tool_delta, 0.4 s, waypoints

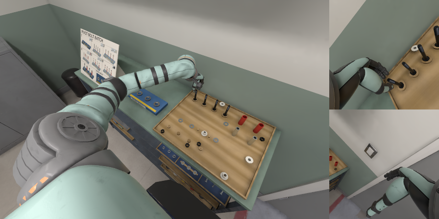R 505 74 -25, 0 100 0, 64 0 76, 81, tips 13 -10 103, 18 89 104, 3 90 105. L 140 487 528, 0 100 0, -70 0 -72, 21, tips 13 -23 105, 20 -56 105, 5 -56 105. Base. Head 40 47. Camera 582, -5 77 63, 100 6 0

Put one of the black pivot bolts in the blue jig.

R500500500500500500500 L499501536500500500501t500500500i500500500m500500500 B500500500
